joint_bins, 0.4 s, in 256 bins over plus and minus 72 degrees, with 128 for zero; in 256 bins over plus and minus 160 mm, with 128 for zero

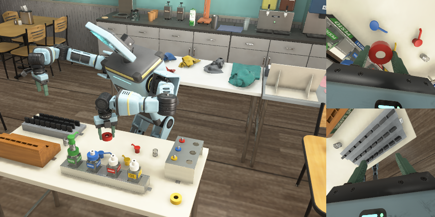R joints 137 48 -97 89 105 -100 41, 531 -302 252, 0 0 -100, 1 -100 0, 75. L joints 131 49 -101 109 -79 88 123, 476 240 162, 0 0 -100, -90 43 0, 55. Torso joints 426. Base. Camera 1230 1304 1049, -65 -58 -49, -68 74 3

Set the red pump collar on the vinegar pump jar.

128 128 128 128 128 128 128 173 137 133 123 105 132 135 157 121 127 128 128 128
